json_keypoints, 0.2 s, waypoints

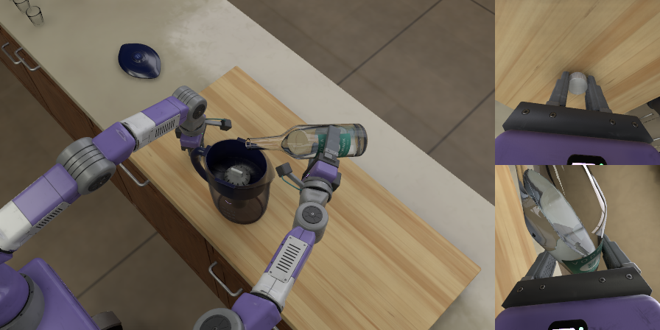R 795 -130 1226, 83 55 -14, 28 -19 94, 79. L 636 177 1002, 0 0 -100, -80 -59 0, 32. Camera 233 -496 2277, 32 37 -87, 73 -68 -2
{"right": {"points": [695.7, -196.2, 1242.8, 780.9, -121.3, 1179.9, 808.5, -139.6, 1272.7]}, "left": {"points": [636.2, 176.4, 1122.1, 614.8, 161.2, 1002.1, 656.6, 192.0, 1002.0]}}

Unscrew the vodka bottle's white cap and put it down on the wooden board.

{"right": {"points": [692.5, -197.0, 1244.5, 779.9, -123.3, 1187.2, 803.3, -138.9, 1271.1]}, "left": {"points": [636.0, 176.4, 1121.1, 605.5, 154.4, 1001.1, 665.9, 198.9, 1001.0]}}
